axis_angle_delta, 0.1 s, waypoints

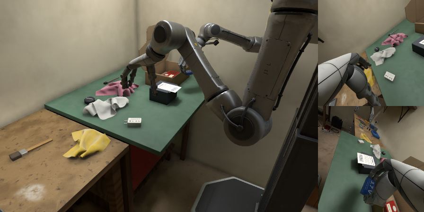R 481 -225 929, 0 0 -100, 56 83 0, 50, tips 13 17 134, 25 83 135, 7 84 135, -11 78 131. L 480 259 1013, 0 0 -100, -100 0 0, 104, tips 9 10 133, 25 -112 135, 6 -113 135, -11 -113 131. Base. Camera 82 859 1350, 41 -76 -50, -87 -49 3

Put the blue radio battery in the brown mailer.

right position: 2.9 -1.6 0.0; rotation: 0.04 0.00 1.00 8.6; gripper: 3.7; thumb: 0.1 1.5 -0.2; index: -0.1 -0.8 -0.1; middle: 0.0 -0.6 -0.1
left position: 0.0 0.0 0.0; rotation: 0.39 -0.90 -0.20 0.6; thumb: 0.0 0.0 0.0; middle: 0.0 0.0 0.0
base: 0.1 -0.1 0.0
